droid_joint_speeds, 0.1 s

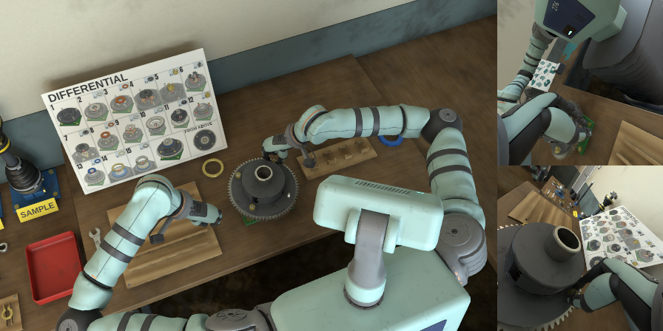R joints 87 52 -65 108 92 -67 41, 524 -28 97, 0 0 -100, 58 82 0, 3, tips 14 28 105, 14 48 106, 5 38 52. L joints 50 74 -20 125 143 -94 -27, 397 193 140, 16 -6 -99, 35 94 0, 0, tips 13 -31 105, 13 -48 105, 6 -36 62. Torso joints 166. Base. Camera -86 269 1180, 49 -18 -85, -37 -93 -1

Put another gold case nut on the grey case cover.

[0.00, 0.00, 0.00, 0.00, 0.00, 0.00, 0.00, 0.94, 0.003, -0.036, 0.010, 0.000, 0.042, 0.009, 0.000, 0.000, 0.000, 0.00, 0.00, 0.00, 0.00, 0.00, 0.00, 0.00, 1.00, 0.000, 0.000, 0.000, 0.000, 0.000, 0.000, 0.000, 0.000, 0.000, 0.000, 0.000, 0.000, 0.00]
